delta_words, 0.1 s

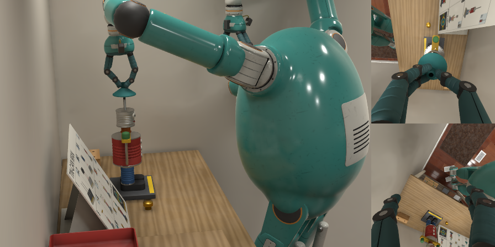R 164 365 2140, 1 100 1, 70 0 -72, 126, tips 0 -75 146, 12 74 147, -12 74 147. L -199 389 1851, 5 100 0, -99 5 -14, 6, tips 0 11 145, 12 -11 146, -12 -13 146. Base. Camera 745, 0 27 96, 100 2 0

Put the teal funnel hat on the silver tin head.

R right 0 L down 7 tipaway 0 close 6t500489495i500509496m500509496 B500500500
